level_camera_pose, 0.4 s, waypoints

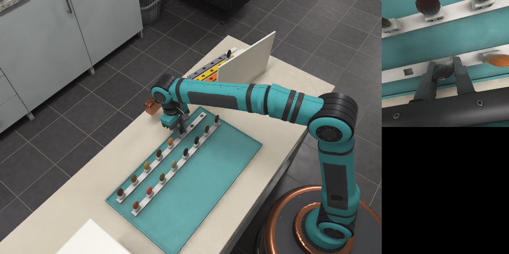R -33 1055 726, 23 96 -18, -62 0 -78, 25. Base. Camera 1096, 0 81 58, 100 0 0
R492764432523596482438500422025 B500500500

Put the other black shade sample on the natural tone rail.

R492755433523596482438500422017
